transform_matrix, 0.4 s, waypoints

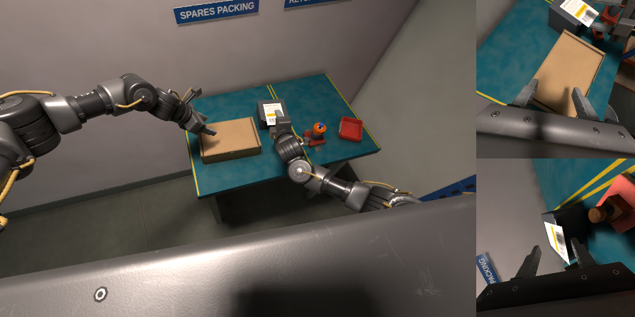R 625 -257 91, 92 -10 -38, -38 3 -92, 59. L 608 15 136, 20 -54 -82, -94 -35 0, 66. Base. Camera 116 -11 742, 48 -8 -87, -17 -99 0
right matrix: -0.104 -0.383 0.918 0.625 -0.995 0.028 -0.100 -0.257 0.012 -0.923 -0.384 0.091; gripper: 0.059
left matrix: 0.286 -0.937 0.202 0.608 -0.768 -0.350 -0.536 0.015 0.573 -0.002 -0.820 0.136; gripper: 0.066
base: 0.000 0.000 0.000

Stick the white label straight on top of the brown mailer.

right matrix: -0.103 -0.391 0.915 0.624 -0.995 0.029 -0.100 -0.257 0.012 -0.920 -0.391 0.092; gripper: 0.019
